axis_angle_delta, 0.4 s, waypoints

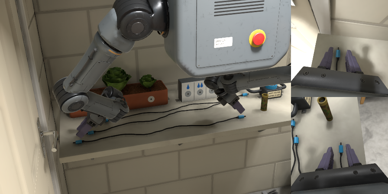R 400 -273 57, 7 -62 -78, -99 -11 0, 38. L 405 441 57, 6 70 -71, 100 -9 0, 38. Base. Camera -895 410 785, 89 -18 -42, -22 -97 -5

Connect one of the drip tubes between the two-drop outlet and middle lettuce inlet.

right position: -0.1 -0.5 -3.9; rotation: -0.81 -0.02 -0.58 0.9
left position: -0.1 0.5 -3.9; rotation: 0.84 -0.25 -0.48 1.0
base: 0.0 0.0 0.0
